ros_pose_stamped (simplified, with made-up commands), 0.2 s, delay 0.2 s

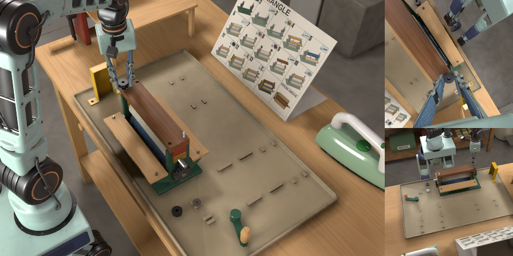R 370 211 227, 0 0 -100, -95 31 0, 28. Base. Camera -9 -695 1112, 37 55 -75, 83 -56 0
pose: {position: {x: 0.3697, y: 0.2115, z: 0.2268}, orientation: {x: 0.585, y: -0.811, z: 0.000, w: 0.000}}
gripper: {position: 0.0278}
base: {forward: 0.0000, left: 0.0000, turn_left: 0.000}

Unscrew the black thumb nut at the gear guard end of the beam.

pose: {position: {x: 0.3694, y: 0.2113, z: 0.2270}, orientation: {x: 0.879, y: -0.477, z: 0.000, w: -0.001}}
gripper: {position: 0.0221}
base: {forward: -0.0001, left: 0.0001, turn_left: 0.000}
